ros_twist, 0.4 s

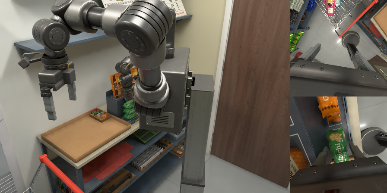R 356 -503 980, -9 -18 -98, -89 46 0, 66. L 296 447 1474, 0 0 -100, 0 -100 0, 110. Base. Camera -71 1017 1822, 19 -87 -45, -98 -21 0

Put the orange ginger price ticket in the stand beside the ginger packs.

right_twist: {linear: {x: 0.007, y: 0.062, z: 0.114}, angular: {x: -0.02, y: 0.01, z: 0.29}}
right_gripper: {position: 0.066}
left_twist: {linear: {x: 0.000, y: 0.000, z: 0.000}, angular: {x: 0.00, y: 0.00, z: 0.00}}
left_gripper: {position: 0.110}
cmd_vel: {linear: {x: 0.000, y: 0.000}, angular: {z: 0.000}}
